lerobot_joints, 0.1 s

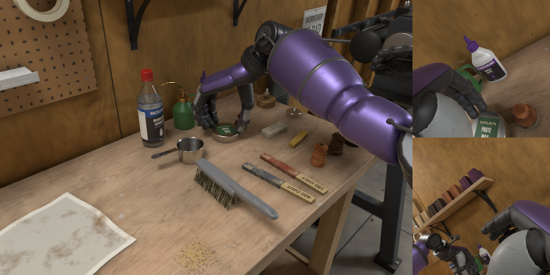R joints 16 13 -14 124 -137 38 -129, 742 -61 224, 29 94 -15, 91 -22 36, 168, tips 26 -18 216, 37 182 218, 7 183 219, -22 184 213, -49 181 180. L joints 78 10 -47 42 27 -72 36, 1123 295 49, 0 1 -100, -97 -24 -1, 71, tips 25 -34 217, 37 -131 219, 7 -130 219, -22 -132 213, -48 -136 191. Torso joints 426. Camera 482 974 568, 63 -58 -53, -68 -73 0
{"right_j1.pos": 16.2, "right_j2.pos": 13.3, "right_j3.pos": -13.8, "right_j4.pos": 124.4, "right_j5.pos": -137.1, "right_j6.pos": 37.8, "right_j7.pos": -128.9, "right_grip.pos": 100, "right_thumb_x.pos": 26.2, "right_thumb_y.pos": -18.5, "right_thumb_z.pos": 216.2, "right_index_x.pos": 36.9, "right_index_y.pos": 182.3, "right_index_z.pos": 218.3, "right_middle_x.pos": 6.9, "right_middle_y.pos": 183.1, "right_middle_z.pos": 219.3, "right_ring_x.pos": -21.9, "right_ring_y.pos": 183.8, "right_ring_z.pos": 212.8, "right_little_x.pos": -49.1, "right_little_y.pos": 180.7, "right_little_z.pos": 180.0, "left_j1.pos": 78.2, "left_j2.pos": 10.5, "left_j3.pos": -46.7, "left_j4.pos": 42.2, "left_j5.pos": 27.2, "left_j6.pos": -72.0, "left_j7.pos": 35.7, "left_grip.pos": 42, "left_thumb_x.pos": 25.5, "left_thumb_y.pos": -34.0, "left_thumb_z.pos": 217.1, "left_index_x.pos": 36.6, "left_index_y.pos": -131.3, "left_index_z.pos": 219.2, "left_middle_x.pos": 7.0, "left_middle_y.pos": -130.5, "left_middle_z.pos": 218.6, "left_ring_x.pos": -21.6, "left_ring_y.pos": -132.2, "left_ring_z.pos": 212.9, "left_little_x.pos": -48.1, "left_little_y.pos": -135.5, "left_little_z.pos": 190.8, "t1.pos": 425.8}

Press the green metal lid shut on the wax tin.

{"right_j1.pos": 16.5, "right_j2.pos": 13.3, "right_j3.pos": -13.8, "right_j4.pos": 124.1, "right_j5.pos": -137.1, "right_j6.pos": 37.9, "right_j7.pos": -128.8, "right_grip.pos": 100, "right_thumb_x.pos": 26.1, "right_thumb_y.pos": -18.5, "right_thumb_z.pos": 216.2, "right_index_x.pos": 36.9, "right_index_y.pos": 182.3, "right_index_z.pos": 218.3, "right_middle_x.pos": 6.9, "right_middle_y.pos": 183.1, "right_middle_z.pos": 219.3, "right_ring_x.pos": -22.0, "right_ring_y.pos": 183.8, "right_ring_z.pos": 212.8, "right_little_x.pos": -49.1, "right_little_y.pos": 180.7, "right_little_z.pos": 180.0, "left_j1.pos": 76.8, "left_j2.pos": 10.4, "left_j3.pos": -47.0, "left_j4.pos": 41.9, "left_j5.pos": 26.7, "left_j6.pos": -70.3, "left_j7.pos": 36.3, "left_grip.pos": 45, "left_thumb_x.pos": 26.7, "left_thumb_y.pos": -30.1, "left_thumb_z.pos": 218.1, "left_index_x.pos": 36.6, "left_index_y.pos": -131.3, "left_index_z.pos": 219.3, "left_middle_x.pos": 7.2, "left_middle_y.pos": -130.9, "left_middle_z.pos": 219.6, "left_ring_x.pos": -21.6, "left_ring_y.pos": -132.5, "left_ring_z.pos": 212.8, "left_little_x.pos": -48.1, "left_little_y.pos": -135.3, "left_little_z.pos": 190.8, "t1.pos": 424.6}
